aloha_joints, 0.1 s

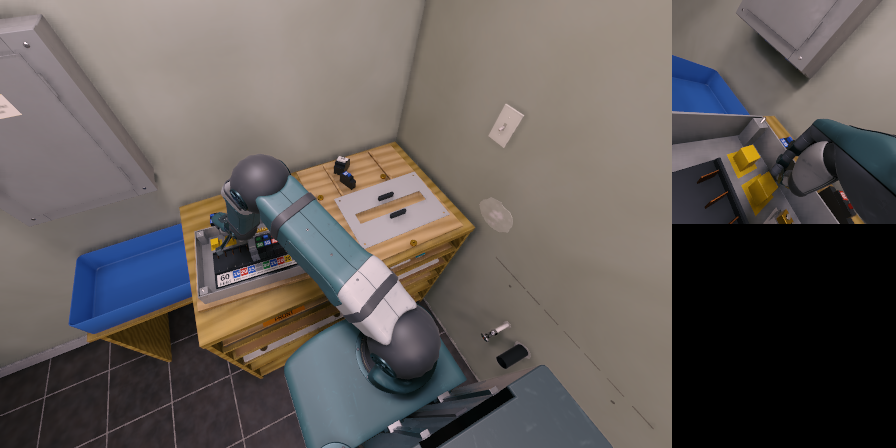R joints -23 60 94 -26 3, 663 279 73, 22 13 -97, 90 35 25, 0, tips 9 45 121, 20 45 123, 6 44 67. Torso joints 748. Base. Head -24 54. Camera 7 143 870, 54 -24 -81, -41 -91 0
[-0.408, 1.049, 1.640, -0.451, 0.048, 0.00, 0.009, 0.045, 0.121, 0.020, 0.045, 0.123, 0.006, 0.044, 0.067, 0.748, 0.000, 0.000, 0.000, -0.426, 0.941]

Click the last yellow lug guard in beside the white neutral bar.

[-0.394, 1.062, 1.678, -0.536, 0.313, 0.16, 0.011, 0.022, 0.124, 0.020, 0.070, 0.126, 0.006, 0.044, 0.073, 0.748, 0.000, 0.000, 0.000, -0.425, 0.940]
